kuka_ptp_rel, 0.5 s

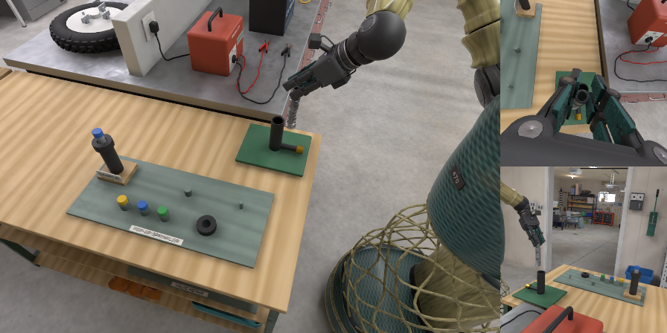R joints 145 40 52 139 80 79 116, 587 -172 281, 60 -27 -75, -41 -91 -1, 19. Torso joints 624. Camera 631 469 734, 7 -63 -78, -99 -13 2

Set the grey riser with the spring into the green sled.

PTP_REL {A1 -0.71, A2 3.06, A3 -2.82, A4 -3.13, A5 -2.48, A6 -1.52, A7 -5.31}
GRIP(0.0)
